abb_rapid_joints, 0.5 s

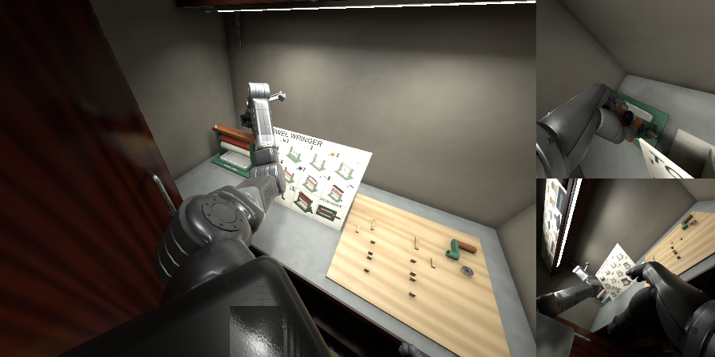R joints -31 12 -3 138 -86 58 -163, 197 -21 182, -28 96 6, 96 27 3, 96, tips 15 -12 123, 21 106 124, 4 106 125, -13 107 122, -28 104 102. L joints 52 38 48 73 -32 -93 11, 317 774 209, 2 -1 -100, -7 -100 1, 19, tips 16 -23 124, 15 -70 125, 7 -43 74, -10 -40 66, -21 -40 59. Torso joints 391. Base. Head 63 41. Camera 27 78 591, 34 67 -66, 89 -45 0
T_ROB_R: MoveAbsJ [-31.4,12.3,-2.7,138.3,-85.9,57.8,-163.3], vmax, fine, tool0;
T_ROB_R: g_MoveTo 96.0;
T_ROB_R: Set_thumb [15.0,-12.0,123.1];
T_ROB_R: Set_index [21.1,105.6,124.2];
T_ROB_R: Set_middle [4.0,106.3,125.3];
T_ROB_R: Set_ring [-12.5,106.7,121.6];
T_ROB_R: Set_little [-28.1,104.4,102.2];
T_ROB_L: MoveAbsJ [51.6,38.1,48.5,73.4,-32.4,-93.0,10.8], vmax, fine, tool0;
T_ROB_L: g_MoveTo 18.9;
T_ROB_L: Set_thumb [15.6,-22.9,124.1];
T_ROB_L: Set_index [15.4,-70.4,125.2];
T_ROB_L: Set_middle [6.6,-43.1,73.9];
T_ROB_L: Set_ring [-10.1,-40.5,66.0];
T_ROB_L: Set_little [-21.1,-39.6,59.3];
Set_torso [391.2];
Set_base [0.0,0.0,0.0];
Set_head [63.0,41.3];

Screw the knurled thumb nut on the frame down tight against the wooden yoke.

T_ROB_L: MoveAbsJ [68.5,41.1,37.8,43.5,-61.2,-101.8,66.4], vmax, fine, tool0;
T_ROB_L: g_MoveTo 18.6;
T_ROB_L: Set_thumb [15.6,-23.1,124.0];
T_ROB_L: Set_index [15.3,-70.0,125.1];
T_ROB_L: Set_middle [6.6,-43.2,74.1];
T_ROB_L: Set_ring [-10.2,-40.4,66.1];
T_ROB_L: Set_little [-20.8,-39.6,59.3];
